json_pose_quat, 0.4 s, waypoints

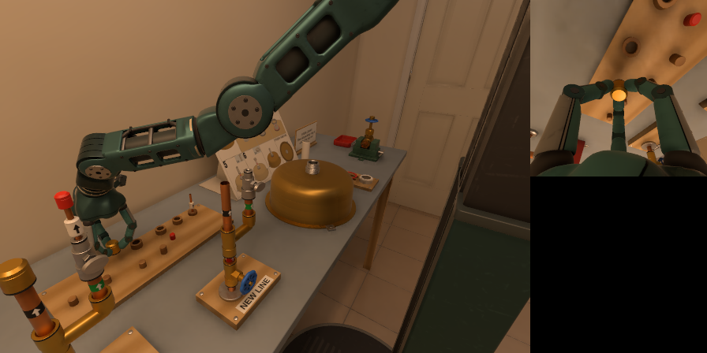R 525 322 60, 0 0 -100, -100 -3 0, 18, tips 0 -17 152, 16 9 152, -15 9 151. Base. Camera -23 510 467, 51 -74 -44, -82 -57 1
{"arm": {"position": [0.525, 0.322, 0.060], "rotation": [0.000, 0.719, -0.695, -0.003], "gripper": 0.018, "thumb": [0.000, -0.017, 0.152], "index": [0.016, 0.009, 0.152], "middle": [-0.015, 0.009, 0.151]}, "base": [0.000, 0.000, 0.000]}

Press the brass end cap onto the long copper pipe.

{"arm": {"position": [0.525, 0.322, 0.135], "gripper": 0.003, "thumb": [0.000, 0.009, 0.136], "index": [-0.017, -0.009, 0.127], "middle": [0.015, -0.008, 0.129]}}
